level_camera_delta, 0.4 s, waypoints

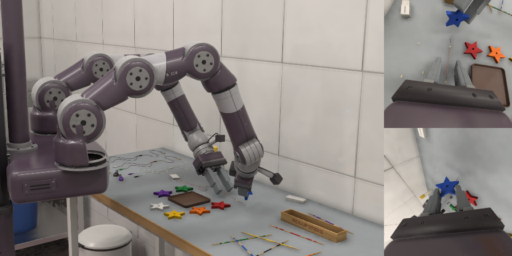R 158 500 1552, 5 66 75, -28 73 -63, 37. L 102 542 1662, 43 67 -60, -81 -1 -59, 34. Base. Camera 569, 0 21 98, 100 0 0

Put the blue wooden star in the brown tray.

R470495505495478473495 L490430510500500500532 B500500500
